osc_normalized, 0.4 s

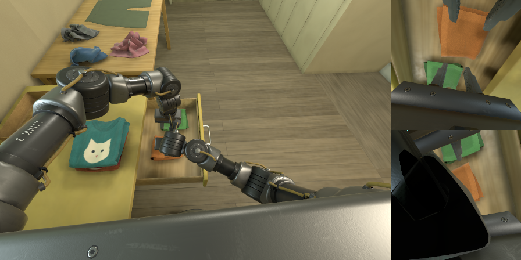R 474 83 796, 46 20 -86, -4 -97 -25, 40. L 574 78 792, 11 13 -98, 4 99 14, 40. Base. Head -6 57. Camera 119 -7 1455, 54 -5 -84, -10 -100 0

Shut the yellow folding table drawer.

[-0.009, -0.222, 0.147, 0.170, -0.001, 0.001, 0.34, 0.037, 0.099, 0.182, -0.126, 0.057, 0.014, 0.22, 0.000, 0.000, 0.000, 0.000, 0.000]
